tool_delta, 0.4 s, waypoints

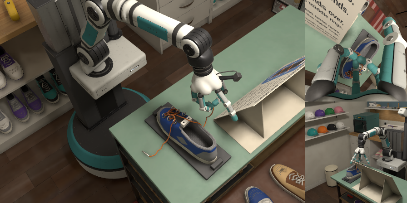R 123 921 624, 21 95 -25, -91 10 -40, 2, tips 0 -9 133, 93 -30 143, 6 6 133, -6 8 135, -102 -33 139. Base. Camera 1114, -7 81 58, 100 8 0

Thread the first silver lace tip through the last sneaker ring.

R539513460503510481498t500504497i500500500m497497497r504495496l500500500 B500500500
